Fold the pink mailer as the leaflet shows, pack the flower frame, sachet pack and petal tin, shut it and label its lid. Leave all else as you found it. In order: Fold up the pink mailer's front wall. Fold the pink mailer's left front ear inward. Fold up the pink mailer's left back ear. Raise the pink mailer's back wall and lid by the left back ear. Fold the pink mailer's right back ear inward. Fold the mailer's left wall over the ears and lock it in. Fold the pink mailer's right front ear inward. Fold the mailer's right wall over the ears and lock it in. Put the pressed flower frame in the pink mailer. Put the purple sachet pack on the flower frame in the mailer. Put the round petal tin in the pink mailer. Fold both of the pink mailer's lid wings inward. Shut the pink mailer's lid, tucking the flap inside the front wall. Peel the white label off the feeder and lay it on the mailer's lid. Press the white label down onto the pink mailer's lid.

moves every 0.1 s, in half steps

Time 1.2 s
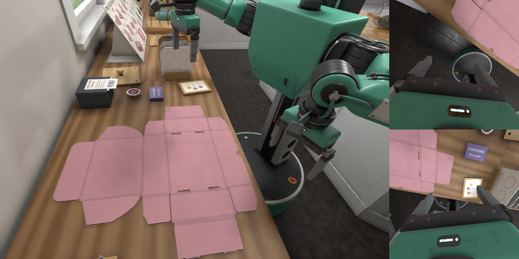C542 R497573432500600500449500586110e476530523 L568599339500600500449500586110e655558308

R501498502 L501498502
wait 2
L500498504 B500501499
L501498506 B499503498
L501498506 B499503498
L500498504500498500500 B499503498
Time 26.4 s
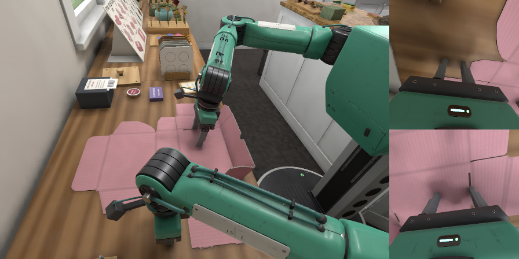C542 R510624383481598497486500599075e544564475 L493625304500600499486501599034e578568268

L488502529
L490500530
L497492520505500502500
L499480512515502503500
L499472516524502503500
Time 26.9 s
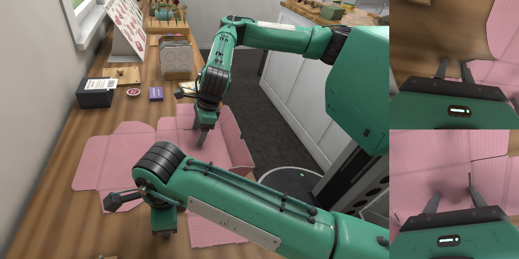C542 R510624383482598498486500599075e544564475 L491623308500600504488496599034e577568270

L499468521531500504500
L499468528539500507500
L496470536544500507500e514518484
L496474545546500506500
L495476552547500505500
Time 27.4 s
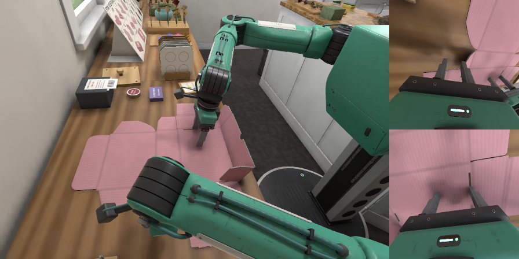C542 R510624384482598498486500599075e544564475 L490615313495594534488466593034e581572264

L495486556543502505500
L494484555537500506500
L494482550527500504500
L495482543515500503500
L497480538
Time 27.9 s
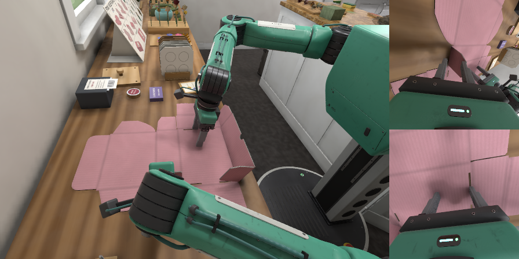C542 R510624384482598498486500599075e544564475 L489610327492577563491436577035e581579265

L496480531497500499500
L493492526476500497500e474464529
L492508520454500494505e460446545
L497512529447500493500e460444554
L502518539449500493500
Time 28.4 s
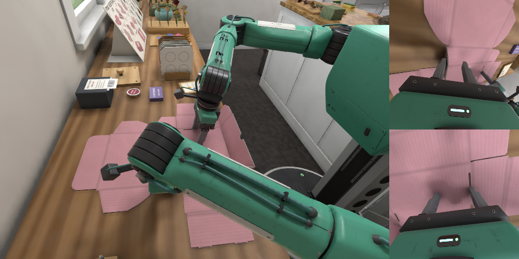C542 R510624384482598498486500599075e544564475 L487610335495591540489459591040e574569274

L501518546454500494500
L498518548464500496500
L495526547474500498500
L497536542481500498500
L498544530487500497500
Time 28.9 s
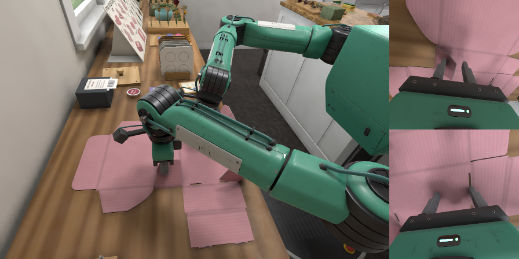C542 R510624384482598498486500599075e544564475 L487616346498599512488488599040e566565291

L498540519493500499500
L502502499496500500500
L503464480496500500500
Re498514501 L506452459493500499500e505470484
L507464447493500499496e509470478
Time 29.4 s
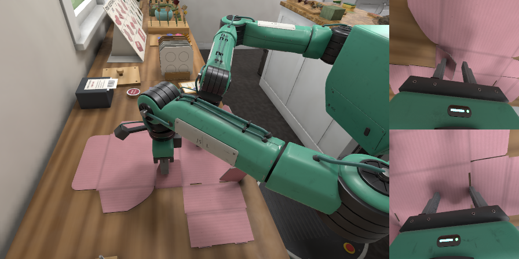C542 R510624384482598497486500599075e544564475 L487615345499600504488496599040e566563292

L501480436493500499500e511488474
L498494438495500498500e510498479
L497502459497500499496
hold
L500498500500500500496
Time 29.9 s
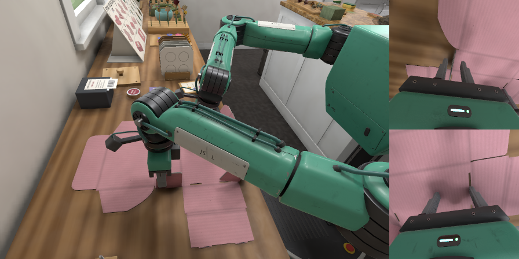C542 R510624384482598497486500599075e544564475 L487613333500600500488500599032e568560287

hold
L502500499500500500496
hold
L500500500500500500496
hold
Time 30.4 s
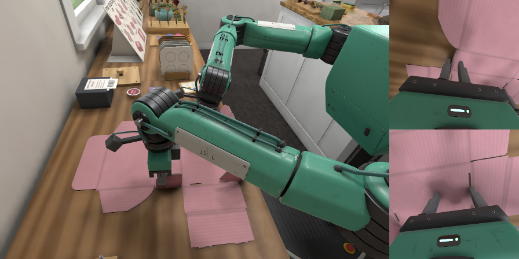C542 R510624384482598497486500599075e544564475 L487613333500600500488500599020e568561286

L501498502500500500496
hold
L501500502500500500496
L500500500
L500500500500500500497
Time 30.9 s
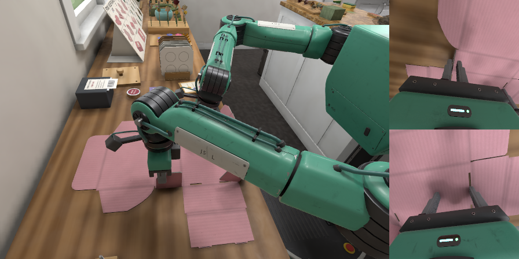C542 R510624384482598497486500599075e544564475 L487613333500600500488500599012e568561286

hold
L503500501500500500497
hold
L502500499
hold
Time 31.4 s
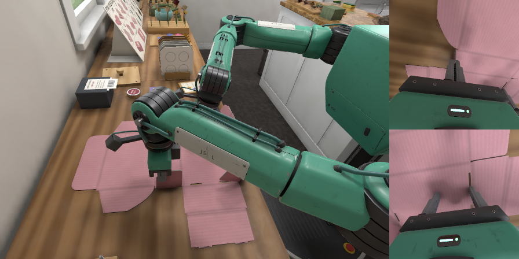C542 R510624384482598497486500599075e544564475 L487613333499600501488499599003e568561286

L502500499497500499497
hold
hold
L501500497500498500506
hold
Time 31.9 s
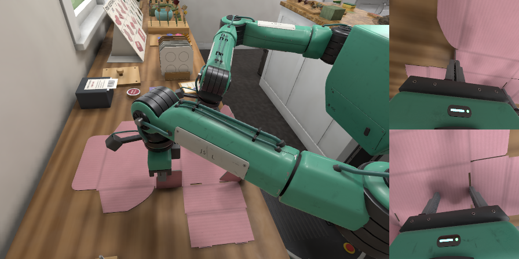C542 R510624384482598497486500599075e544564475 L487613333500600501488499599002e568561286

hold
L516490501497500504500
L530480502496500506500
L543476505499500507500
L547478508498500505506
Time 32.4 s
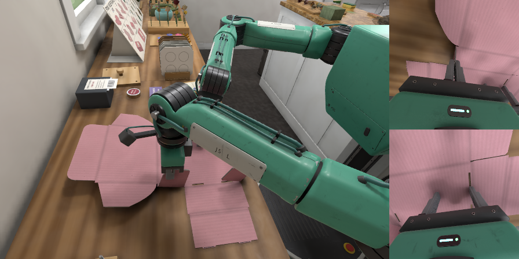C542 R510624383482598497484500599075e544564475 L493610333493600499486500599003e571559280

L550484510494500505500
L552492514489496505500
L554500517490494507500e510490484
L554512517492492506500e511492483
L551522516494492505500
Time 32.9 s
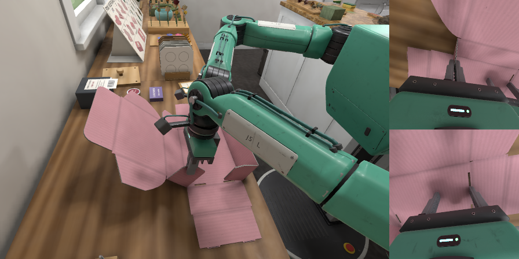C542 R511624383482598497484500599075e544564475 L506609336484598490479507598003e576556272

L546530515497492504500
L539538511502496504500
L533542508504500507500
L521542505
L508540503
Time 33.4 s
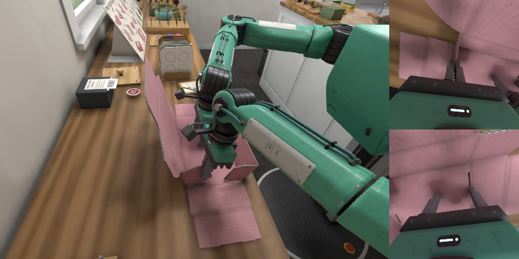C542 R511624383482598497484500599075e544564475 L514615338478597490475504597004e579559267

L498540501
L496538500
L496532500
L496522500499502498506
hold
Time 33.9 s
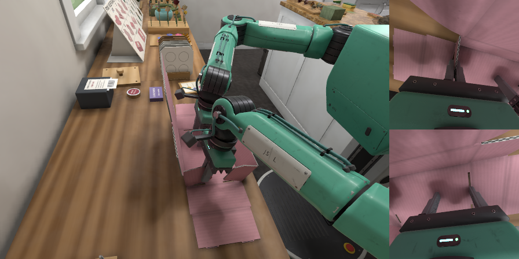C542 R510624383482598497485500599075e544564475 L514619338478597491475503597004e579562267

hold
hold
hold
R508484520499496498460 L496516500499502498490
R514450536498488501460 L496520500
R509442540492470506460 L503520501
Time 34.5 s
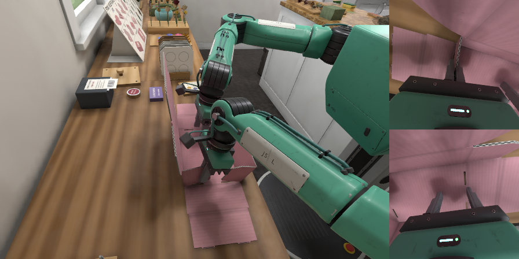C542 R512620387482598496481500598050e545562479 L513620338477597492475502597002e579562266

R505464540489454510460
R501482542489448513465e531504578
R499486541489446513500e535504577
R499486541488444511500e537508573
R500486540488446511500
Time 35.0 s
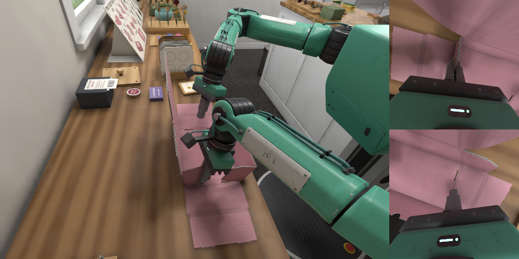C542 R512613398478595476437505577000e554562500 L513620338476597492475502597002e579562266

R496486540486446512500
R490490541486446512500
R476496541486446512500
R462502540482448514500
R456506541481448512500
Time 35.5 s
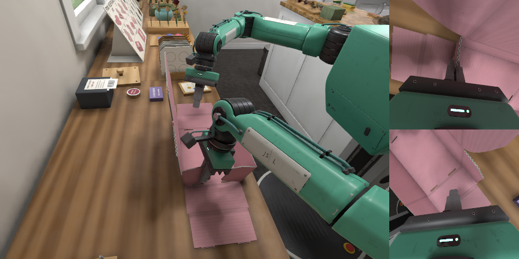C542 R509611409485588456409504540000e565568514 L513620338476597492475502597002e580562266

R453506540481448512500
R448506534481450512500e497522495
R439508525484454508500
R415508505487460502500
R406510483490470498500
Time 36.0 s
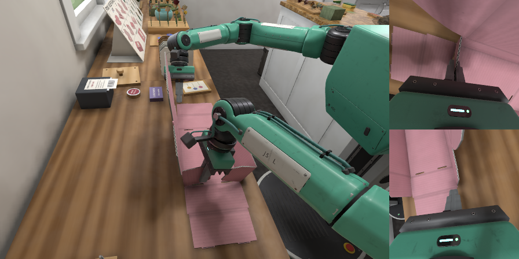C542 R490613418505578438400499491000e561575509 L513620338476597492475502597002e580562266

R444508452495484498500
R494502436
R534498458501506506500e505498509
R555500490498512514500e534494557
R559500506497520524500
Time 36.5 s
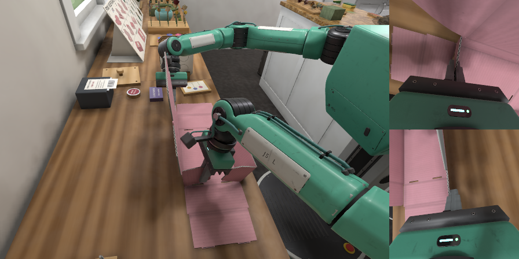C542 R489614408504576436401495488000e558576504 L513620338476597492475502597002e579562266

R558500499498526530500
R556500487502526535500
R552502475511524535500
R543500462521520532500
R534498453527516531500
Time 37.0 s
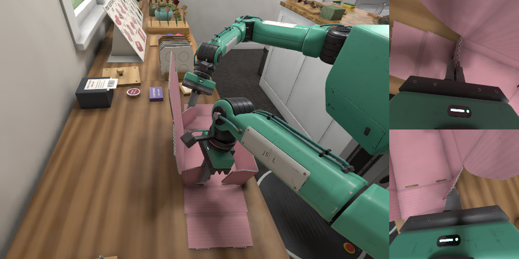C542 R503614404466576445407464508000e566572516 L513620338476597491476503597002e579562266

R524498445529510526500
R514502439529506517500
R501500436525504510500
R491500439522502504500
R479498441521500502500
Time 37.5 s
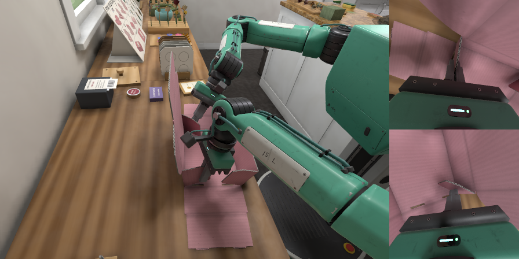C542 R505614388452581466414449503000e553569498 L513620338476597491476503597002e579562266

R473496442519498502500e461478419
R497484434511498499500 Le492500511
R533468433505498493540 L504516500
R560446472507498483540 L504506500
R574434522512496476540 L504496500
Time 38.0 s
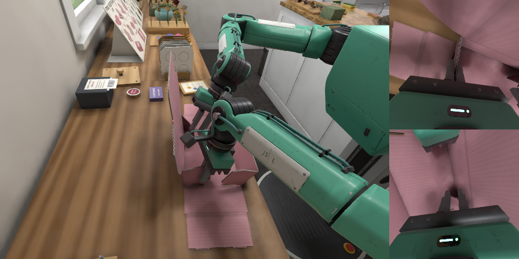C542 R509608374457587475411455496030e546562480 L513620338477597492476503597002e579561267

R582442563519494479540 L505494502
R583462588523498484540
R581480596524510485540e521466545
R574500592525520487521e518472536 L500500500
R548536563518518491500 L500512500
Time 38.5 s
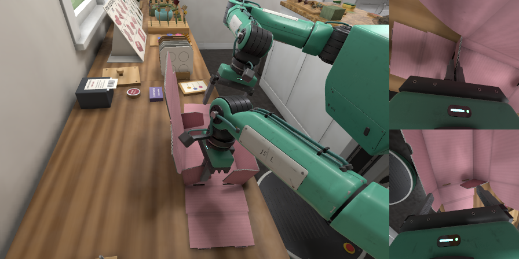C542 R530599395470595494405470494110e551552491 L513619338479597492476503597002e579561267

R519562528509510495500 L502522499
R505548509 L502520499497500499500
L502520499
R494512501
hold
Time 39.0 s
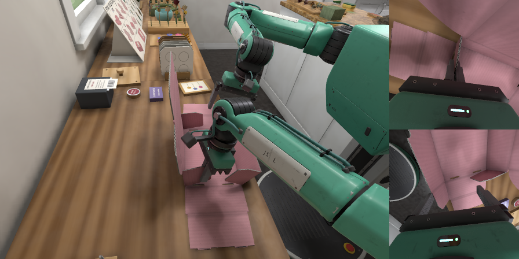C542 R534607398474596498404474497110e551555492 L513620338476597491475503597002e579562267

R492510502502502504500
hold
hold
R472512485499510503500
R454518472499516498500
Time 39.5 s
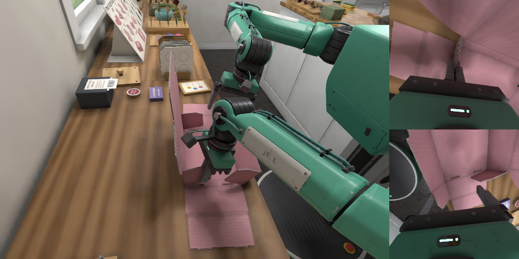C542 R533607398476597500403476499110e550555490 L513620337476597491474503597002e579562266

R445520472499512494500
R444528479498510492500
R460538483495510496500
R478546484495510503500
R490552485496510509500 L508514507
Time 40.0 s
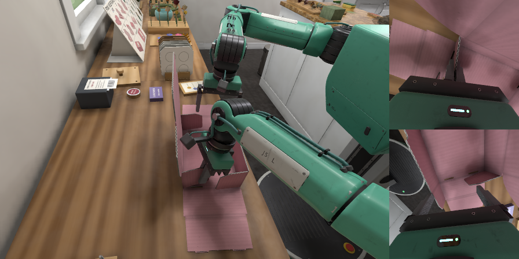C542 R525606396493600501400493500110e548557486 L512620337476596490473503596003e579562267

R490556485
R490556485
R496502497500500500500 L498502496500500500500
hold
R496500497499506512500
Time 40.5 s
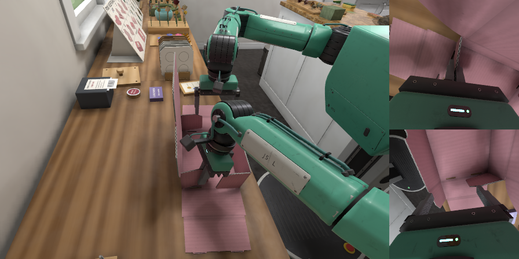C542 R524607395500600501400500497109e547558485 L512620336475596491473502596002e580562266

hold
L505502502
hold
hold
R502488499 L503512501
